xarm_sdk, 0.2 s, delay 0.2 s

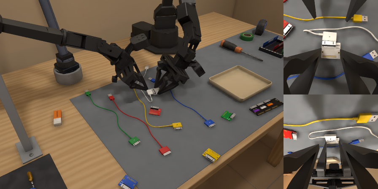R 275 127 47, 34 56 -75, -87 49 -3, 43. L 300 178 13, -24 -45 -86, -88 47 0, 34. Camera 740 -326 498, -58 55 -61, 69 72 -1
right.set_servo_cartesian([275.5, 127.3, 47.4, -178.1, 41.0, -118.0])
right.set_gripper_position(552)
left.set_servo_cartesian([299.6, 177.8, 12.5, -179.8, -30.4, -118.3])
left.set_gripper_position(436)

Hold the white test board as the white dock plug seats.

right.set_servo_cartesian([276.2, 124.3, 49.6, -176.6, 40.5, -116.8])
right.set_gripper_position(548)
left.set_servo_cartesian([298.1, 180.0, 15.2, -180.6, -30.1, -118.2])
left.set_gripper_position(307)
